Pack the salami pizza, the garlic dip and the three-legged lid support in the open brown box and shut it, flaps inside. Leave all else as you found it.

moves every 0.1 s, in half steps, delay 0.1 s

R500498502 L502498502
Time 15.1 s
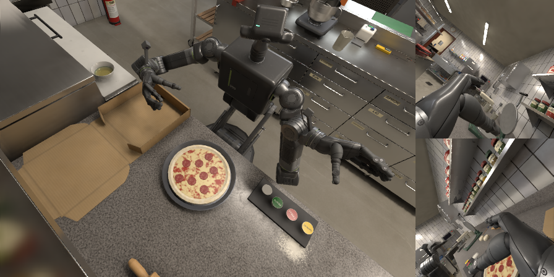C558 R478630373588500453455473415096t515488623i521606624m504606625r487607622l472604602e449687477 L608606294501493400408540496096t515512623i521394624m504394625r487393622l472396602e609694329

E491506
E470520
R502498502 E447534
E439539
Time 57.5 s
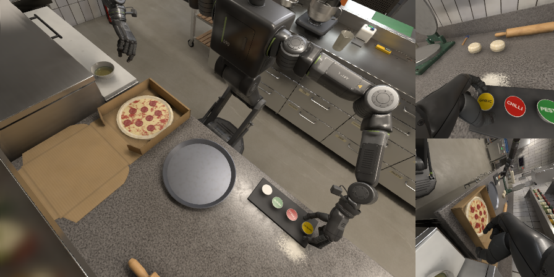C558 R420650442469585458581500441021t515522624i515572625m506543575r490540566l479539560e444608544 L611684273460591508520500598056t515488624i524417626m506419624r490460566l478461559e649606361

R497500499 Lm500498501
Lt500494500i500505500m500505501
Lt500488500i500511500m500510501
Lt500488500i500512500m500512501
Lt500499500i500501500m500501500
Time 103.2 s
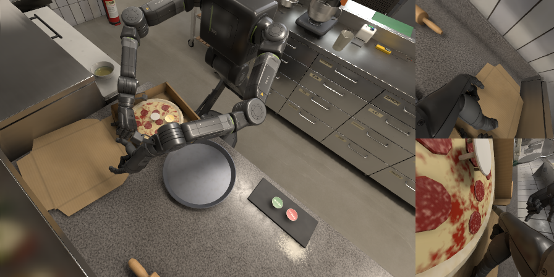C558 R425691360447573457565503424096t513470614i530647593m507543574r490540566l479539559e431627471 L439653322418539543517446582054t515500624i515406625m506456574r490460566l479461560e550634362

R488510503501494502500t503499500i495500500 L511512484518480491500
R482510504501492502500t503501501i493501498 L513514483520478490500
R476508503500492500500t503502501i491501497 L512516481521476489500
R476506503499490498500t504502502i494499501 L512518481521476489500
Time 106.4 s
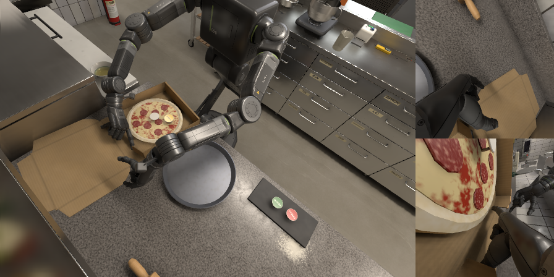C558 R417691359454573449575502434096t510472615i526643597m507543574r490540566l479539559e434633471 L444667313412540528486424564054t515500624i515406625m506456574r490460566l479461560e545633364

hold
hold
R494510506501498502500
hold
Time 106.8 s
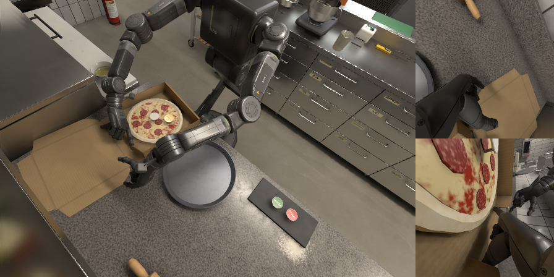C558 R417691359455573449576502435096t508471613i524644596m507543574r490540566l479539559e434634471 L443667313412540528486424564054t515500624i515406625m506456574r490460566l479461560e545633364

hold
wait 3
L497496502
hold
hold
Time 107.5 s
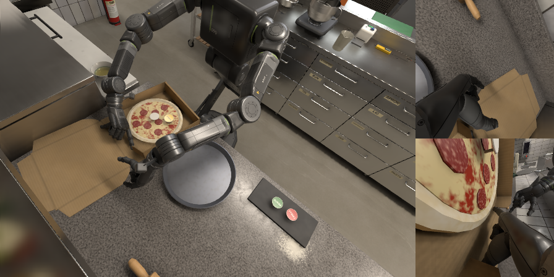C558 R417691359455573449576502435096t508471613i523644597m507543574r490540566l479539559e434634471 L443667313412540528486424564054t515500624i515406625m506456574r490460566l479461560e545633364

hold
R493486504t507521511i495475520
R495464503t507527511i491444529
R499442503t507526509i493446525
R511432507t503514502i498462510 L500496504
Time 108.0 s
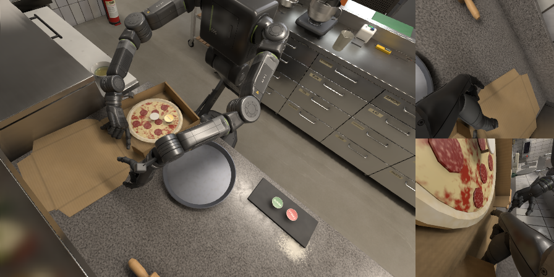C558 R417688359454573449576502435069t513491624i516608621m507543574r490540566l479539559e432630472 L443667313413540528486424564054t515500624i515406625m506456574r490460566l479461560e545633364

R518424514t501509500i500482501e470442516
R524428520t500511500i500487500
R526434531502500499500t500513500i500487500
R529446543503500498500t500512500i500488500
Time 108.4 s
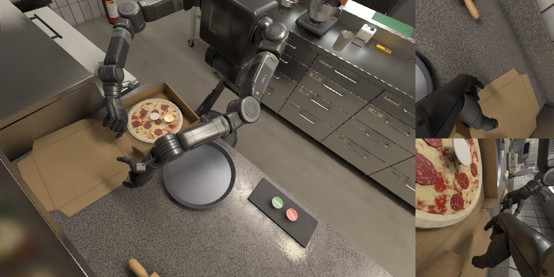C558 R420674361454573449576503435040t515506624i515578625m507543574r490540566l479539559e426619476 L443667313413540528486424564054t515500624i515406625m506456574r490460566l479461560e545633364

R529460555504500495500t500511500i500489500
R528474560506500494500t500510500i500496500
R528482565506502494500t500510500i500496500e478470544
R530484564506502494500t500510500i500497500e481470545
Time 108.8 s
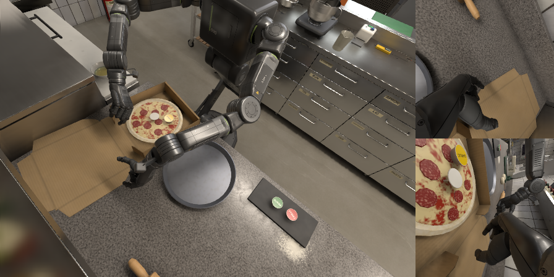C558 R425668370456575451576503435022t515518624i515567625m507543574r490540566l479539559e422613484 L443667313413540528486424564054t515500624i515406625m506456574r490460566l479461560e545633364

R531488565505500492500t500504499i500494499e482476551
R529488566505500492500t501518495i503479493m500500497r500501498l500500498
R528488565506500494500t500503500i499500500m499500500r500501500l500500501
R528488565506502494500t501507499i501496499m499500500r500500499l500500499
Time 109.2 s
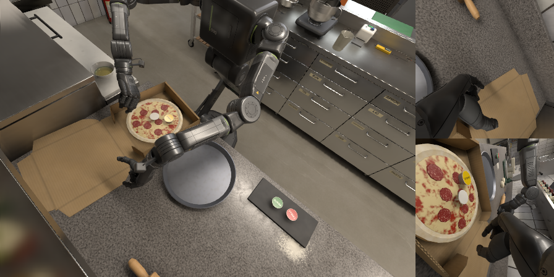C558 R431666382459578454576501435007t515529623i516559624m507543574r490540566l479539559e418608493 L443667313413540528486424564054t515500624i515406625m506456574r490460566l479461560e545633364

R530488564506502494500t501514495i501490496m500500498r500500498l500500498
R531488565506500494500t500498501i500503501m500500501r500500501l501500500
R531488565506500494500t499493502i498511503l500500501
R528488565506500494500t499490503
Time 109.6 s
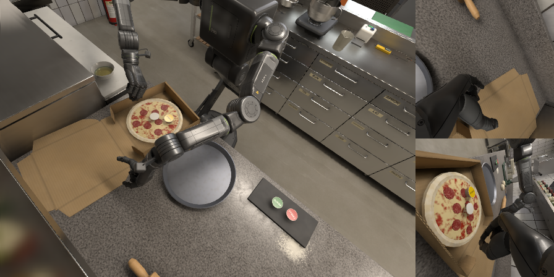C558 R437663397462582457575501434000t516537622i517554623m506543573r490540565l479539558e416606506 L443667313413540528486424564054t515500624i515406625m506456574r490460566l479461560e545633364

R528488565506502494500l500500501e496488547
R528488565506502494500e497486549
R530488564506502494500
R530488564506500494500
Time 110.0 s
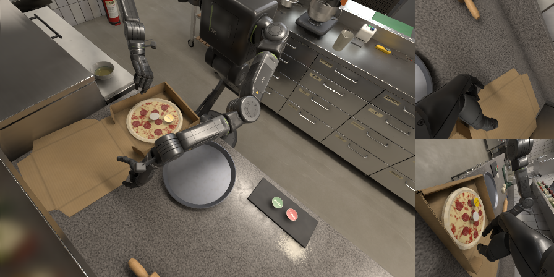C558 R442662409464585461575500433009t515529624i515564625m506544575r490540566l479539560e415604516 L443667313413540528486424564054t515500624i515406625m506456574r490460566l479461560e545634364

R528492560504500495500
R527498559504500495500
R523508545504500495500
R516516530
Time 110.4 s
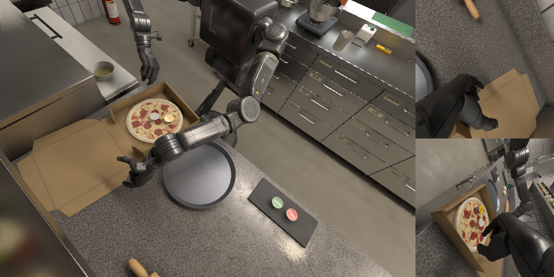C558 R447661419467587463574500433010t515529624i515564625m506544575r490540566l479539560e416604523 L443667313413540528486424564054t515500624i515406625m506456574r490460566l479461560e545634364

R509526515
R504528507502500499500
R502528503
R501528502
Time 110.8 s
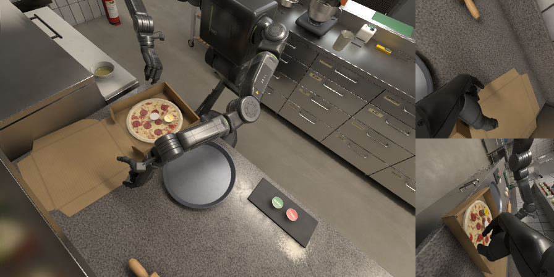C558 R449665424468588464575500433010t515529624i515564625m506544575r490540566l479539560e416606525 L443667313413540528486424564054t515500624i515406625m506456574r490460566l479461560e545634364

R501528502
R501528502
R501524502
R503522501e500506493
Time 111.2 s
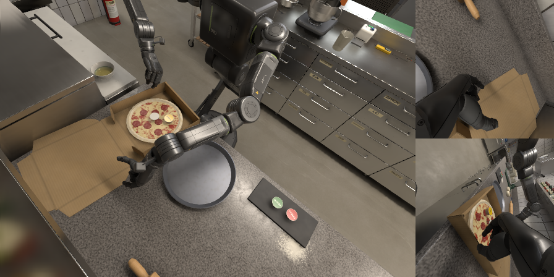C558 R449671424468588464575500433010t515529624i515564625m506544575r490540566l479539560e416609525 L443667313413540528486424564054t515500624i515406625m506456574r490460566l479461560e545634364

R503518501
R503518501
R501520502
R501518502
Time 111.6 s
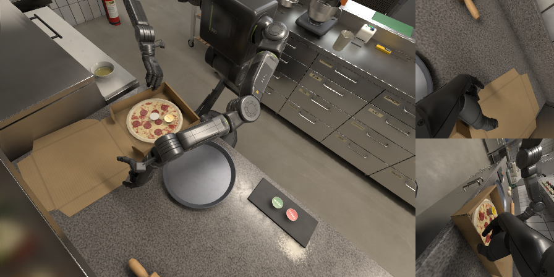C558 R449676424468588464575500433010t515529624i515564625m506544575r490540566l479539560e416611524 L443667313413540528486424564054t515500624i515406625m506456574r490460566l479461560e545633364

R501518502
R503516501
R503510501
hold
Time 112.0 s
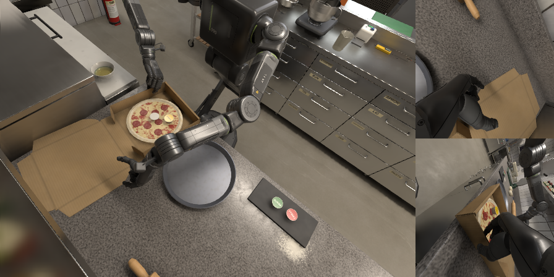C558 R449679424468588464575500433010t515529624i515564625m506544575r490540566l479539560e416613524 L443667313413540528486424564054t515500624i515406625m506456574r490460566l479461560e545633364

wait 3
Rt500503500i500498500
Rt500505500i500496500
hold
Rt500504500i501496500
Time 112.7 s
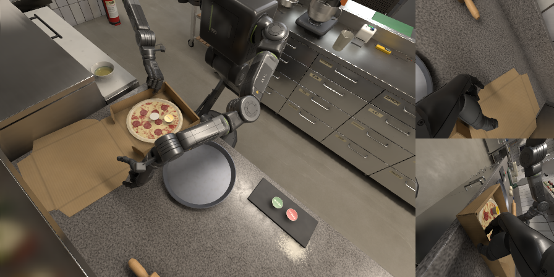C558 R449680424468588464575500433005t515532624i515561625m506544574r490540566l479539560e416613523 L443667313413540528486424564054t515500624i515406625m506456574r490460566l479461560e545633364

Rt500503500i501496500
Rt500503500i501496500
Rt500504500i500496500
Ri500496500
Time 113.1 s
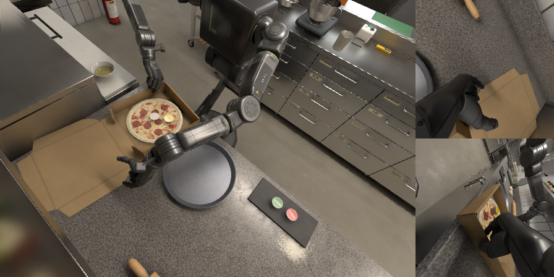C558 R449680424468588464575500433000t515536624i516557625m506544574r490540566l479539560e416613523 L443667313413540528486424564054t515500624i515406625m506456574r490460566l479461560e545633364

Rt500504500i500496500
Rt500504500i501495500
Rt500502499i501497499
Rt501509497i502491496m500500498r500500498l500500498
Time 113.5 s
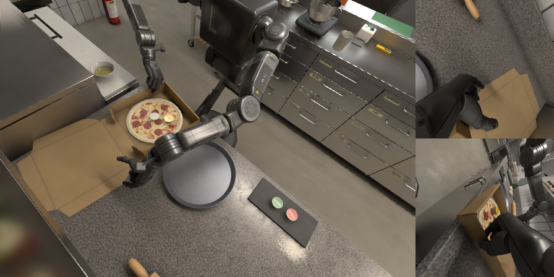C558 R449680424468588464575500433000t515539625i516554626m506544574r490540566l479539560e416613523 L443667313413540528486424564054t515500624i515406625m506456574r490460566l479461560e545633364

Rt501515494i502485493m500500497r500500497l501500497
Rt501517493i502485493m500500497
Rt501520493i503483493m500500497r500500497l501501497
R504498502m500500497r500500497
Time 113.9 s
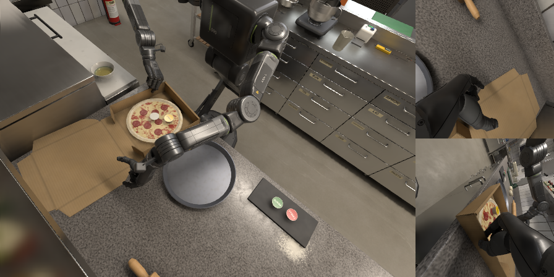C558 R449680424468588464574500433000t516539624i516552625m506544572r490540564l479539557e416613523 L443667313413540528486424564054t515500624i515406625m506456574r490460566l479461560e545633364

R504498502m500500497l500500498
R499498503i503482492m500500497r500500497l500500498
R494498501500498500500
R487500501500496500500m500500497r500501497l500501498
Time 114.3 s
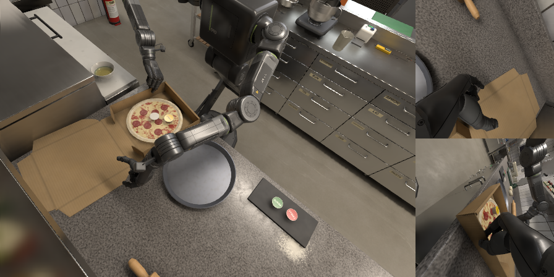C558 R449680424468588464575500433000t515540624i517553626m506544568r490540561l479540554e416613524 L443667313413540528486424564054t515500624i515406625m506456574r490460566l479461560e545633364

R479498501500494500500
R476498503500494500500t502517493m500500497r500501498l500501498
R476498503501494502500
R476498503501494502500
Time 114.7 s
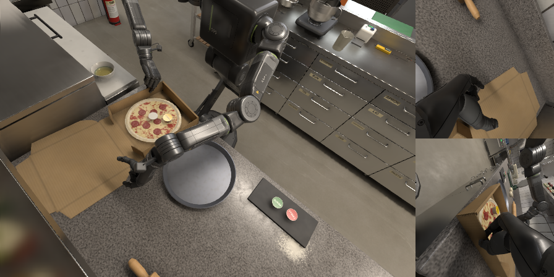C558 R445680424470588463577499436000t515541624i516553626m506544565r490541557l478541552e416610525 L443667313413540528486424564054t515500624i515406625m506456574r490460566l479461560e545633364

R478498502500494500500m500501498r499501499l500501499
R475498501500494500500e500490500
R477498500498494501500e500492500
R475498501500494500500e500494500
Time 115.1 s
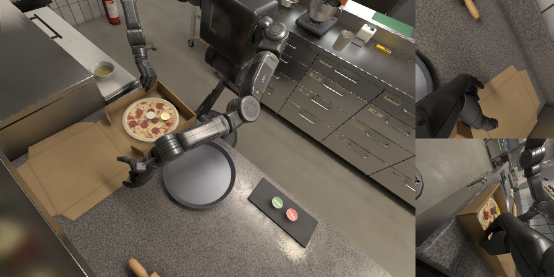C558 R440680424471588462580500439000t516541624i516553626m506545563r490542556l478542551e416608525 L443667313413540528486424564054t515500624i515406625m506456574r490460566l479461560e545633364

R478498502500494500500
R476498503500494500500
R479498501500494500500
R487498501500496500500
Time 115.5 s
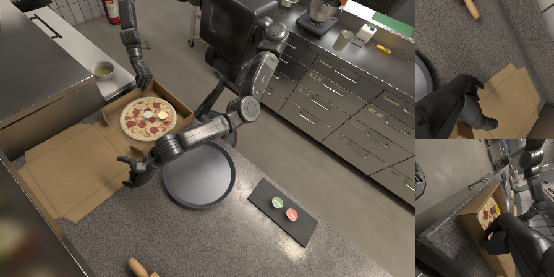C558 R436680424473588461582500442000t516541624i516553626m506545562r490542556l478542551e416608526 L443667313413540528486424564054t515500624i515406625m506456574r490460566l479461560e545633364

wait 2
R501498502
hold
Rt501508497i502490496
Rt500499500i500499500
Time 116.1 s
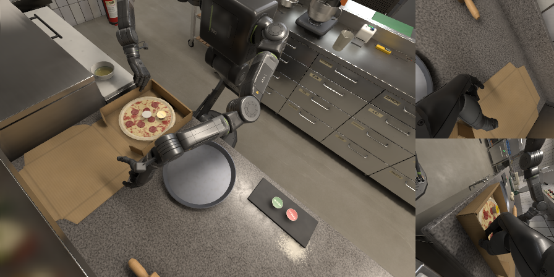C558 R434680424474588460583499444000t516541624i516553626m506545562r490542556l478542551e416609527 L443667313413540528486424564054t515500624i515406625m506456574r490460566l479461560e545633364

Ri500501500
Rt500499500i500501500
Rt500498500i500501499
Rt500497500i499506501
